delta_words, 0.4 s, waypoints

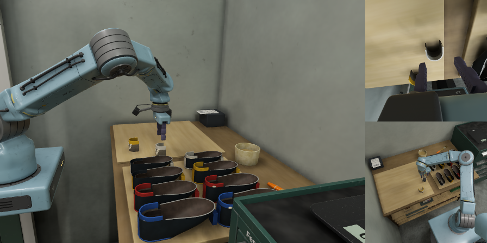R -81 320 939, -1 100 -1, 33 -1 -94, 51. Camera 416, 1 28 96, 100 -3 0

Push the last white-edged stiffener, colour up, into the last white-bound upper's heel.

R left 1 down 4 away 7 tipaway 0
